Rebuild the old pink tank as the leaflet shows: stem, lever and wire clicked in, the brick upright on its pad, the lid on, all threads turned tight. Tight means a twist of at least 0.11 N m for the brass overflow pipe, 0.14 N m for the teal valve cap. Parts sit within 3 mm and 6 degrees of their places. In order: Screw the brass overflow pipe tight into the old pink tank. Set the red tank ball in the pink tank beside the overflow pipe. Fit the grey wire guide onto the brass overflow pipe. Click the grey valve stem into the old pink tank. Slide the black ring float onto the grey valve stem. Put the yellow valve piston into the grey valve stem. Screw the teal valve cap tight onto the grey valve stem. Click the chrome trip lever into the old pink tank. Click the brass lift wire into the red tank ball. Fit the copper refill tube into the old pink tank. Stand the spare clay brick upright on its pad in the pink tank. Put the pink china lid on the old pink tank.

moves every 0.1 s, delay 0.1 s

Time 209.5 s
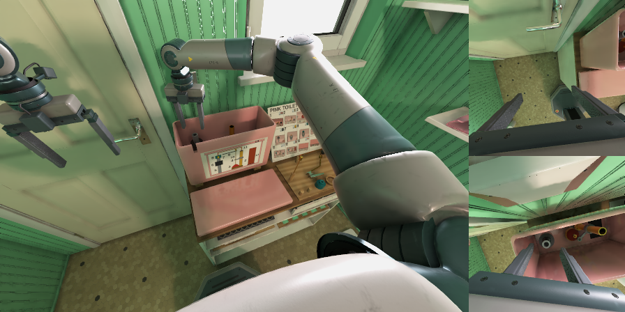C548 R459604380499600500600501494068e541534355 L398589322500600500594500534128e348534254 E480548

R565478492500509500500
R577488490499510500500
R582494489499510500500e576496494
R583499489499510500500e576500490
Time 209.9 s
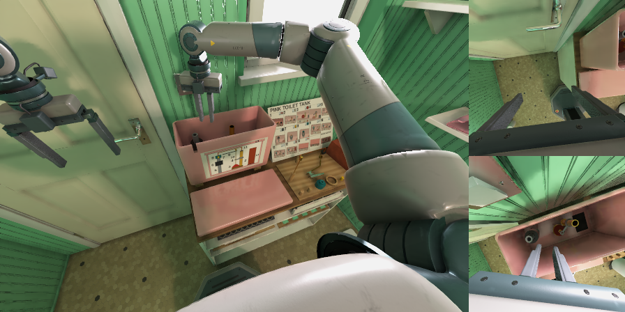C548 R481595378499600501598501483030e568528355 L398589322500600500594500534128e348534254 E480548

R583501489499510499500e576502485
R582502489499509499500e575505481
R582502489499509499500
R583502489499509499500
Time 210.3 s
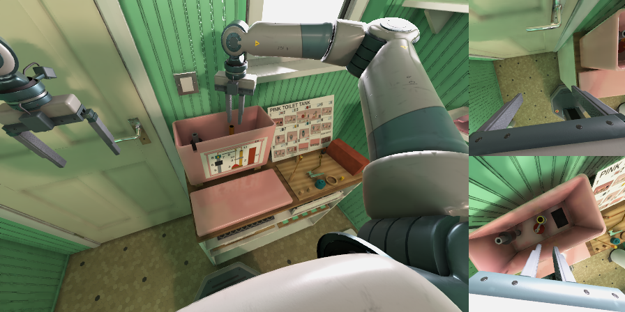C548 R509595374499600501596501472030e595529348 L398589322500600500594500534128e348534254 E480548

R583503489499509499500
R583503489499509499500
R582502488500509500500e564515460
R582502488500509499500e561514456
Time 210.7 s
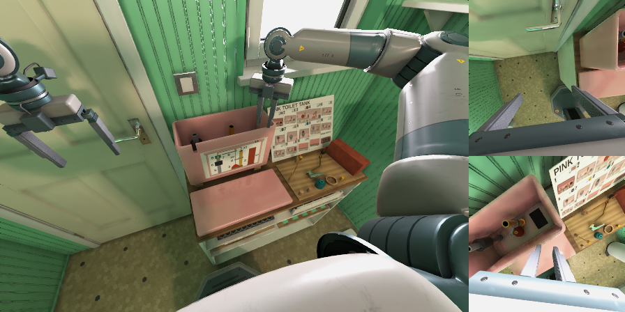C548 R537596371499600500592501461030e619534336 L397589322500600500594500534128e348534254 E480548

R582502488500509499500
R581502489499509499500
R581502489499509499500
R581502489500509499500
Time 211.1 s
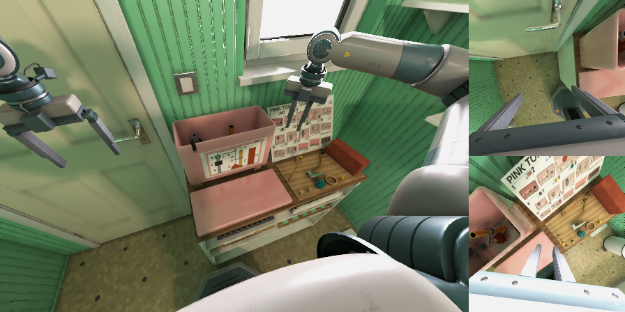C548 R565597368499600501587501452030e639541319 L397589322500600500594500534128e348534254 E480548

R582502489500510499500
R582502489500510499500
R581502489500510499500
R581505489500509499500
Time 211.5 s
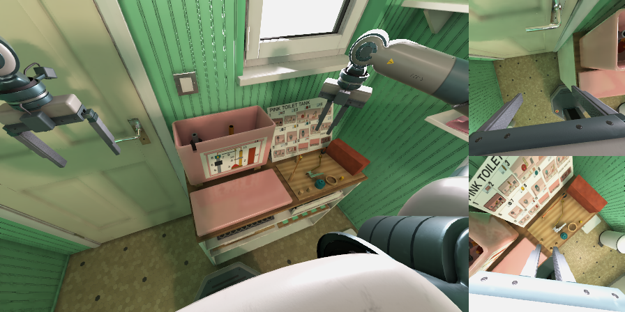C548 R593598364499600501581501442030e652550300 L397589322500600500594500534128e347534254 E480548

R580509489500509499500
R577518489500510499500
R572530490500512499500e512520463
R562545491500512499500e509518469
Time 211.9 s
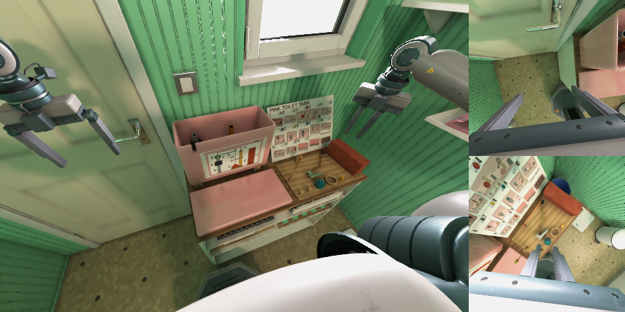C548 R621603361499600500574501433030e658557284 L397589322500600500594500534128e347534254 E480548

R551558493500512499500e507516473
R535569495500511498500e504511482
R522575497500511498500e502507490
R511578498501510499500e500503499
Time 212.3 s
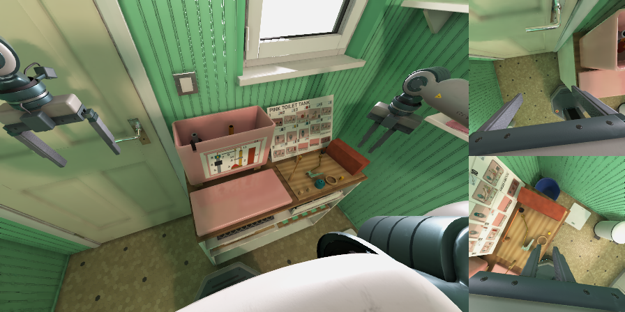C548 R636620359499600500565501424030e660561277 L397589322500600500594500534128e347534255 E480548

R504579499501510499500e499498505
R501574499501509499500e497497512
R500566499501507499500e495496519
R499551499501505500500e495494520
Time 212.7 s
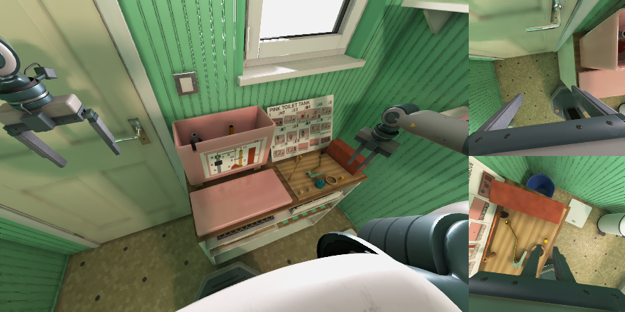C548 R639650359500600499554499416030e659561280 L397588322500600500594500534128e347534254 E480548

R499536499501504500500
R499520499
hold
hold
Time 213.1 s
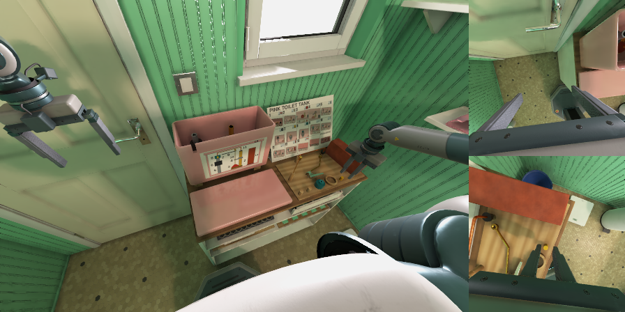C548 R639663358500600500551500414030e658560283 L397589322500600500594500534128e347534254 E480548

hold
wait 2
R498498499
R497498499
R497498499
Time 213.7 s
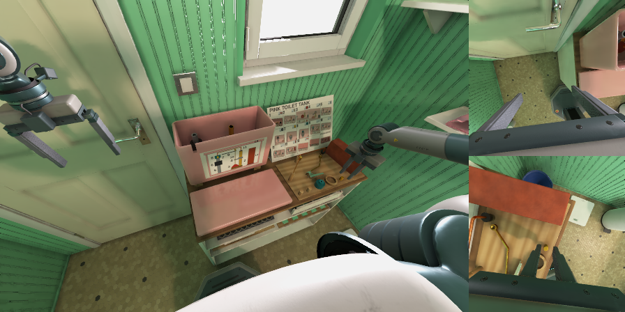C548 R639663359500600500551500414030e658560283 L397589322500600500594500534128e347534254 E480548

hold
hold
R499505499
R498512499
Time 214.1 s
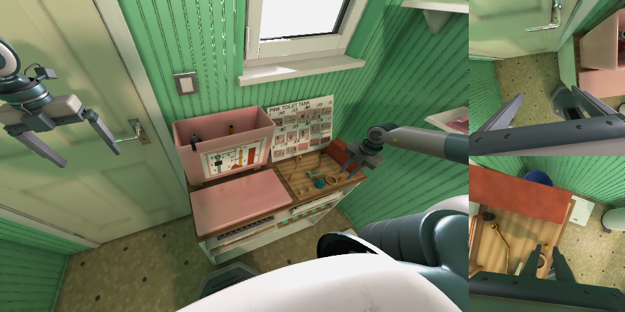C548 R639663359500600500551500414030e658559284 L397589322500600500594500534128e347534254 E480548

R498516499
R498515499
R499510498
hold
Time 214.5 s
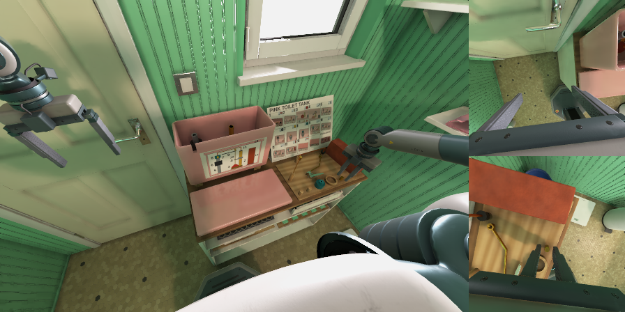C548 R638668359500600500551500414030e657559287 L397589322500600500594500534128e347534254 E480548

hold
R499498499500500501470
hold
hold
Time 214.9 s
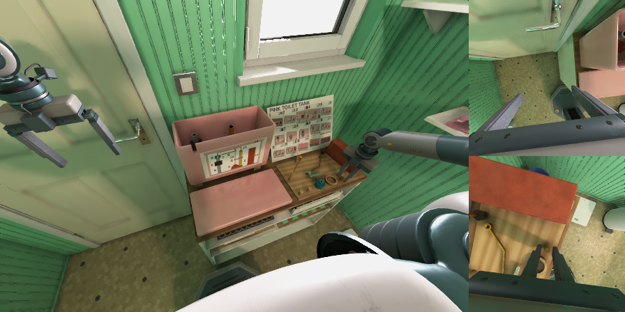C548 R638669358500600500551500414013e657559287 L397589322500600500594500534128e347534254 E480548

hold
R500498499
R500492499
R500484499
R500476499
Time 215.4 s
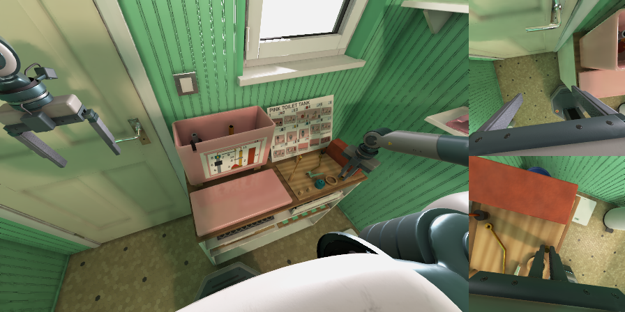C548 R638668359499600500551500414012e657559287 L397589322500600500594500534128e347534254 E480548

R499473498
R499475499
R499480499
R500488499
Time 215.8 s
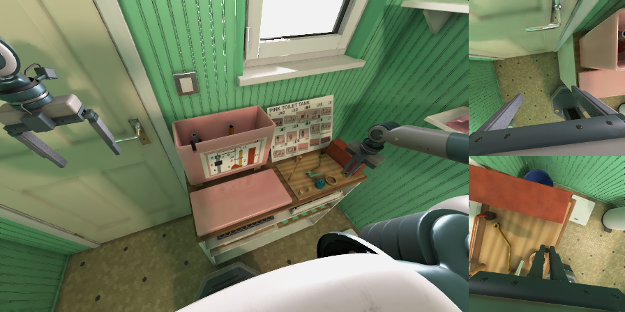C548 R638660359499600500551501414012e659559283 L397589322500600500594500534128e347534254 E480548

hold
hold
hold
R499487499501499499500
R497473499501497499500
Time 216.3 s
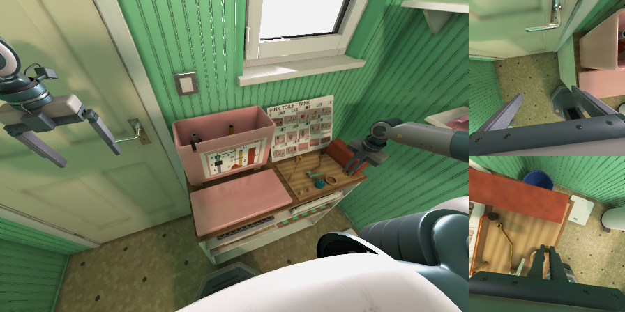C548 R638658359499600500551500414012e659559281 L397589322500600500594500534128e347534254 E480548

R493454500500495500500
R488441500500494500500
R477433502499492500500
R466431502499491500500
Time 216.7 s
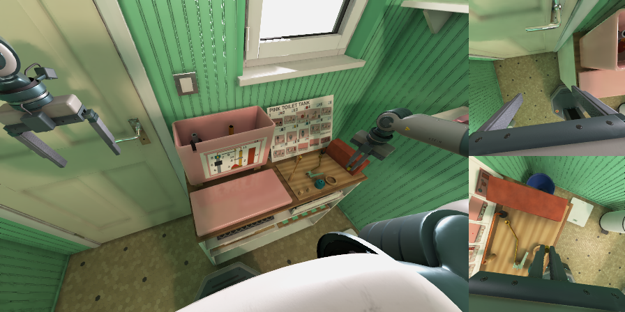C548 R635642359500600501556501417012e660559278 L397589322500600500594500534128e347534254 E480548

R453436504499491500500
R443444506499491500500
R434455507499491500500
R428464508499491500500
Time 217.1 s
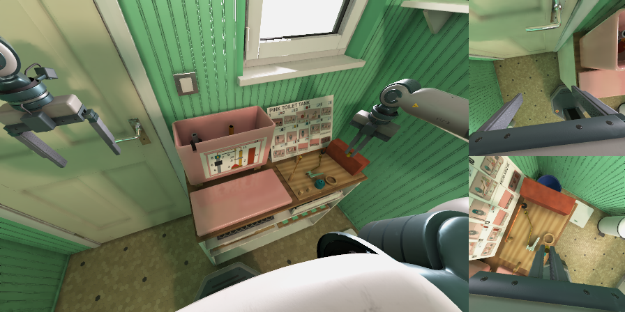C548 R620621361500600501564500423012e657556286 L397589322500600500594500534128e347534255 E480548

R424471508500492500500
R422476508500492501500
R421478507500492501500
R421479507500492501500e465480556
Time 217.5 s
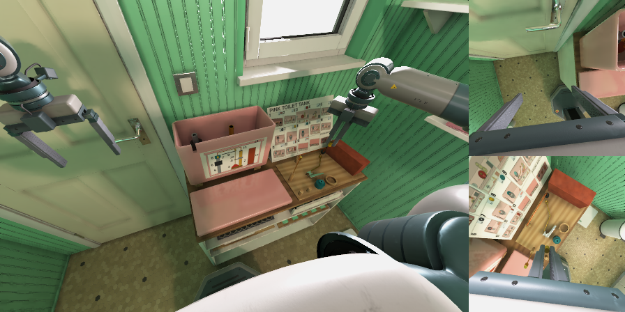C548 R594611364500600500571500430012e650551304 L397589322500600500594500534128e347534254 E480548

R421479508500492501500e459476557
R421479508500492500500
R421479508500493500500
R421479508500493501500
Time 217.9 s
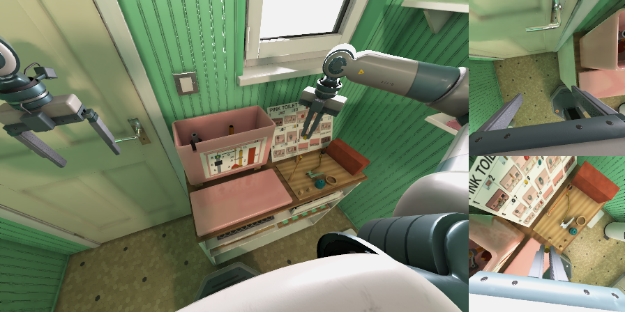C548 R567604367501600500578499437012e635542323 L397588322500600500594500534128e348534254 E480548

R421479508500493501500
R422480508500492501500e440479545
R422479508501492501500e435479542
R422479508501492501500e433479537
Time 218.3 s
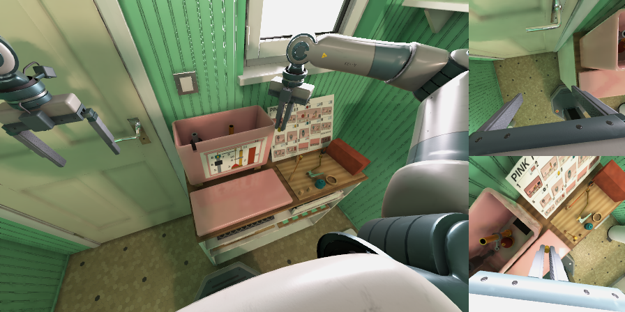C548 R543598370501600499582499443012e620537336 L397588322500600500594500534128e348534254 E480548

R422479508501492501500e430481533
R422479508500492501500e428483529
R422479508500493501500e425484525
R422480508501493501500
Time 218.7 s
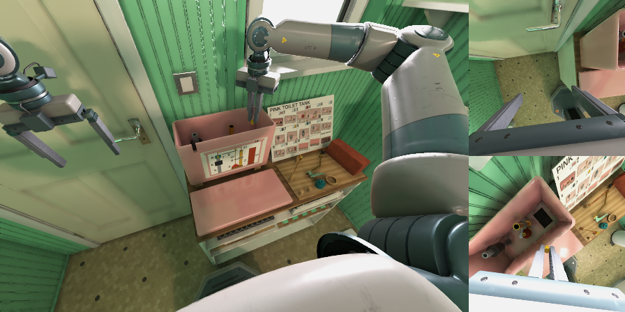C548 R513590374500600499588499452012e590528350 L397589322500600500594500534128e348534254 E480548

R422481508501492500500
R422482508501492500500
R422484509501492501500
R423489509501492501500
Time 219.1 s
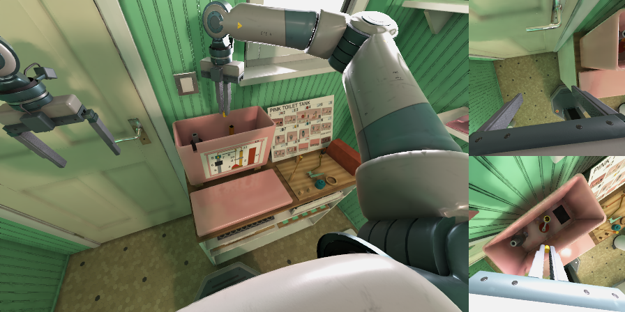C548 R486584377501600499592499461012e563525354 L398589322500600500594500534128e348534254 E480548

R430500508501491501500
R439512507501491501500e434506496
R458528505501492501500e456515498
R477541503501493501500
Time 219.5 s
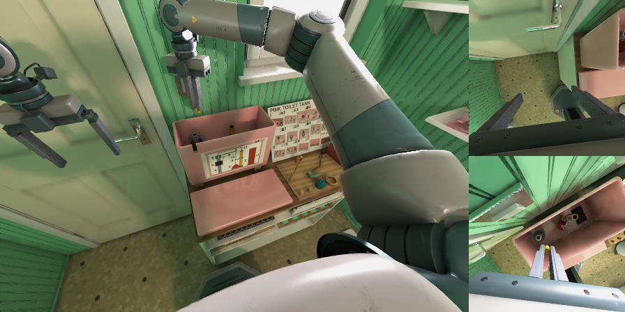C548 R462585380501600499596499470012e540526353 L398589322500600500594500534128e348534254 E480548

R493552502501494501500
R500556501501495501500
R502548500
R501535499500498500500
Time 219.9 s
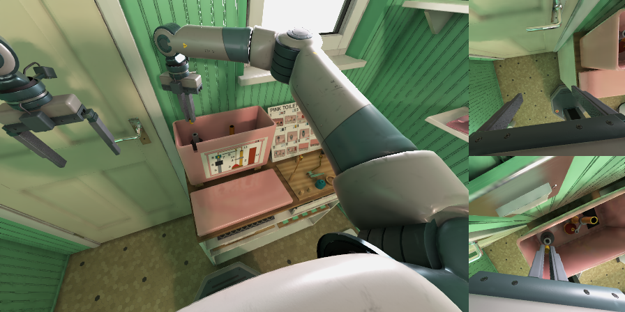C548 R457602381500600500597500477012e539536355 L398589322500600500594500534128e348534254 E480548

R501519499500499500500
hold
hold
R502499499
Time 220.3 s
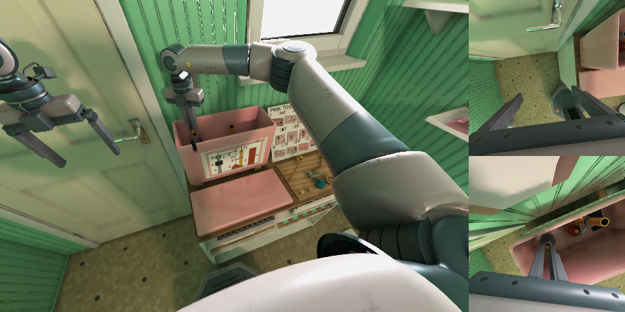C548 R457609381500600500598500478012e539539356 L398589322500600500594500534128e348534254 E480548

hold
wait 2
R502499499
R503499499
hold
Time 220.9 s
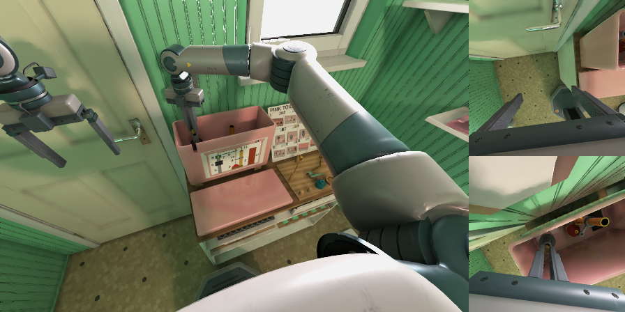C548 R458609381500600500598500478012e539539356 L398589322500600500594500534128e348534254 E480548

R503499499
hold
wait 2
R501500499
R501503499
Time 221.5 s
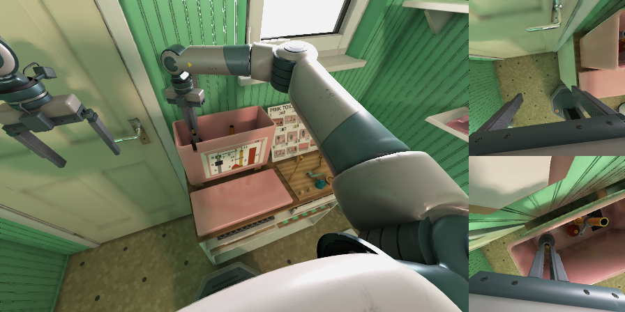C548 R458609381500600500598500478012e540539356 L398589322500600500594500534128e348534254 E480548

R501505499500500501500
R501506500
R501505500
R502505500
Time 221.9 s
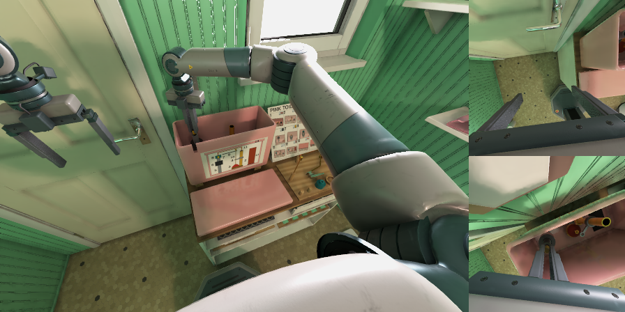C548 R458612381500600500598500478012e540540356 L398589322500600500594500534128e348534254 E480548

R502506499
R502506499
R501506499
R501506499
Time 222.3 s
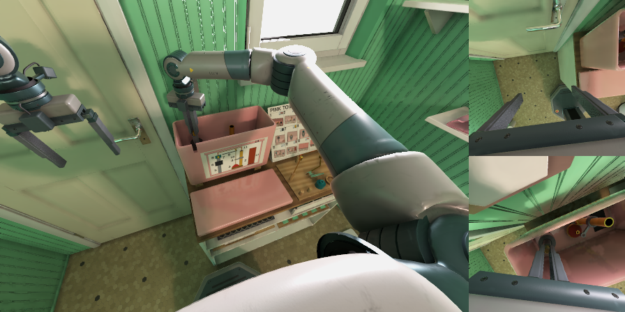C548 R458614381500600500598500478012e540541356 L398589322500600500594500534128e348534254 E480548

R501506499
hold
R502501499
hold
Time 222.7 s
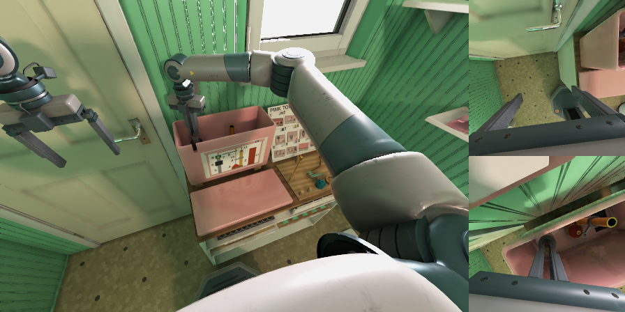C548 R458615381500600500598500478012e540542356 L398589322500600500594500534128e348534254 E480548

hold
R502500499500500500513
hold
hold
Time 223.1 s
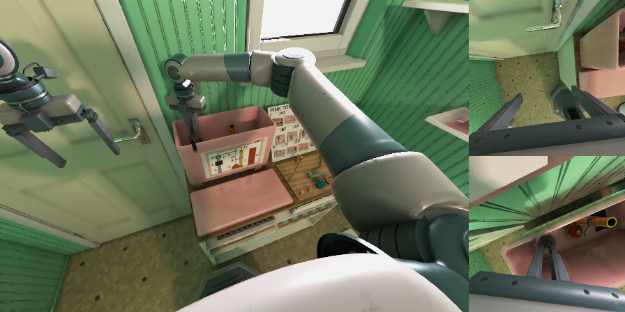C548 R458616381500600500598500478025e540542356 L398589322500600500594500534128e348534254 E480548

hold
R501494499
R501483499
R501471500
R502463499
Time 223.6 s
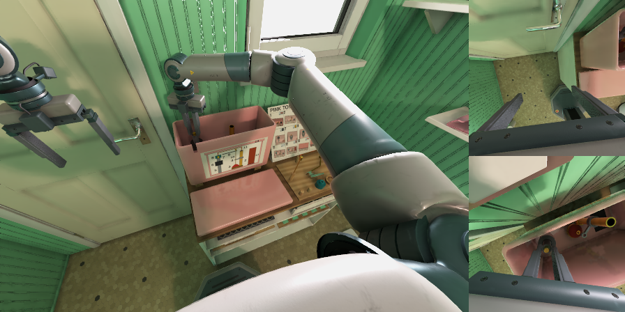C548 R458614380500600500598500478025e540542356 L398589322500600500594500534128e348534254 E480548

R507463498500501500500
R519467495
R536474492500502500530
R555481489
